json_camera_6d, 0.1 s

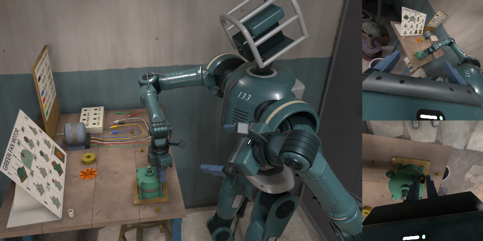R -78 214 1333, -1 87 50, 49 44 -75, 18. L 87 64 811, -65 4 76, 49 -74 46, 110. Base. Camera 973, 0 -86 -51
{"right": {"position": [-0.078, 0.214, 1.333], "rotation": [0.874, -0.237, 0.424, 0.486, 0.441, -0.754], "gripper": 0.018}, "left": {"position": [0.087, 0.064, 0.811], "rotation": [-0.583, -0.674, -0.454, 0.494, -0.738, 0.461], "gripper": 0.110}, "base": [0.000, 0.000, 0.000]}

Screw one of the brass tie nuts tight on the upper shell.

{"right": {"position": [-0.078, 0.214, 1.333], "rotation": [0.558, -0.413, 0.720, 0.830, 0.281, -0.482], "gripper": 0.018}, "left": {"position": [0.087, 0.064, 0.811], "rotation": [-0.583, -0.674, -0.454, 0.493, -0.738, 0.461], "gripper": 0.110}, "base": [0.000, 0.000, 0.000]}
